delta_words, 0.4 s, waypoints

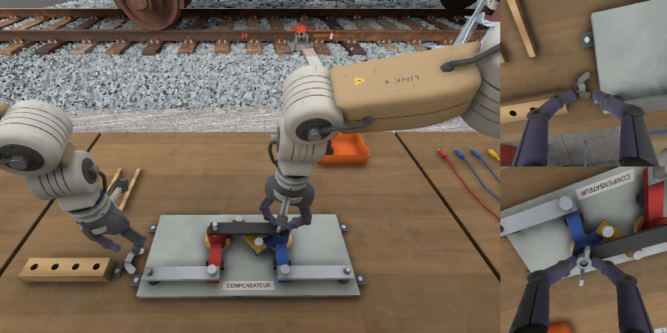R 72 460 283, -1 100 1, -94 -2 33, 18, tips 0 -17 146, 0 17 146. L -271 493 239, 1 100 0, 99 -1 -13, 27, tips 0 22 146, 0 -22 146. Base. Head 0 45. Camera 541, 0 71 71, 100 0 0

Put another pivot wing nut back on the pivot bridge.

R right 0 tipaway 0 close 15t500516494i500477490 L left 10 down 8 near 2 ccw 1 open 1t500500500i500499500 B500500500
